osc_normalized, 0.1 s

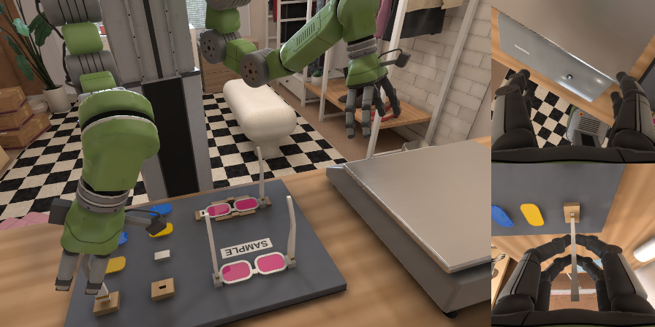R 588 -313 101, -11 -44 -89, 97 -26 0, 0, tips 18 -7 145, 18 8 146, -18 4 145, -18 -5 145. L 550 334 169, 34 11 -93, 26 -97 -1, 126, tips 18 74 147, 18 -74 147, -18 -74 147, -18 74 147. Base. Camera 954 -217 469, -74 39 -55, 48 87 -4

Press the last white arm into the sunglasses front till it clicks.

[-0.021, 0.044, 0.028, 0.019, 0.003, 0.048, 1.00, 0.000, 0.000, 0.000, 0.000, 0.000, 0.000, 0.000, 0.000, 0.000, 0.000, 0.000, 0.000, 0.000, 0.000, 0.000, 0.000, 0.000, 0.000, -1.00, 0.000, 0.000, 0.000, 0.000, 0.000, 0.000, 0.000, 0.000, 0.000, 0.000, 0.000, 0.000, 0.000, 0.000, 0.000]
